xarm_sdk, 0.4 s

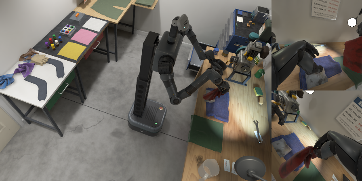R 557 -101 358, 12 6 -99, 91 39 13, 0, tips 15 46 120, 25 59 124, 6 60 124, -13 55 121. L 533 144 260, 10 -71 -69, -99 -1 -13, 40, tips 17 -18 123, 26 -75 125, 6 -75 125, -15 -75 121. Base. Camera 141 -1218 1531, -16 57 -80, 94 35 6
right.set_servo_cartesian([556.8, -101.0, 357.7, 172.5, -0.4, 113.5])
right.set_gripper_position(0)
right.move_thumb(15.2, 46.3, 120.4)
right.move_index(24.6, 58.9, 124.0)
right.move_middle(5.6, 60.0, 124.2)
right.move_ring(-13.2, 54.6, 120.8)
left.set_servo_cartesian([533.4, 144.0, 259.5, -169.0, -45.2, -97.2])
left.set_gripper_position(352)
left.move_thumb(16.8, -18.5, 123.2)
left.move_index(26.0, -74.6, 124.8)
left.move_middle(5.6, -74.8, 125.0)
left.move_ring(-15.1, -75.3, 120.8)
base.move(0.0, 0.0, 0.0)

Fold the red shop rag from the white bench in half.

right.set_servo_cartesian([568.7, -94.9, 359.8, 171.9, -0.6, 123.9])
right.move_thumb(21.1, 71.2, 106.1)
right.move_index(22.6, 40.2, 115.8)
right.move_middle(5.6, 50.5, 120.1)
right.move_ring(-13.4, 55.2, 120.8)
left.set_servo_cartesian([540.7, 135.8, 252.4, -169.2, -51.7, -98.0])
left.move_thumb(16.9, -18.4, 124.1)
left.move_index(25.6, -74.7, 124.7)
left.move_middle(5.6, -74.9, 125.0)
left.move_ring(-14.7, -75.5, 120.7)
